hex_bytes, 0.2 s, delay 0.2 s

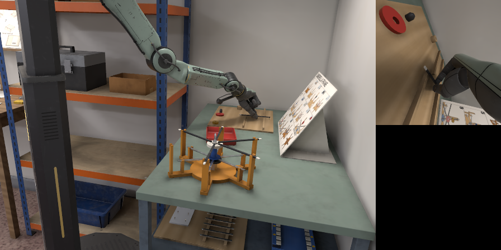R 348 437 1478, 58 81 -6, 28 -13 95, 0, tips 19 46 148, 22 66 150, 8 53 80, -14 49 72. Base. Camera 470, 1 32 95, 100 -3 0

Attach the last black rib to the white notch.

7AB815787800800800FFF800800800800800800800800800800800800800800800
